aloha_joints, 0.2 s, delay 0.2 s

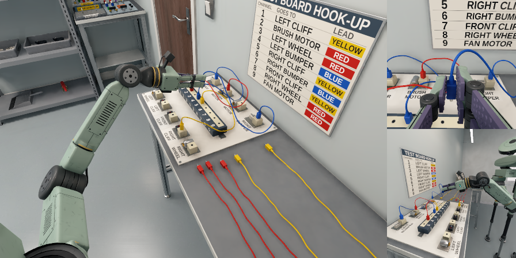R joints -85 72 52 90 85 59 23, 802 360 185, 92 -26 -31, -27 -96 1, 12. Torso joints 584. Base. Camera 337 -190 593, 46 59 -66, 77 -64 -4
[-1.479, 1.255, 0.907, 1.565, 1.487, 1.021, 0.396, 0.10, 0.584, 0.000, 0.000, 0.000]

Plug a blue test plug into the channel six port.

[-1.498, 1.068, 0.942, 1.541, 1.485, 0.952, 0.596, 0.00, 0.585, 0.000, 0.000, 0.000]
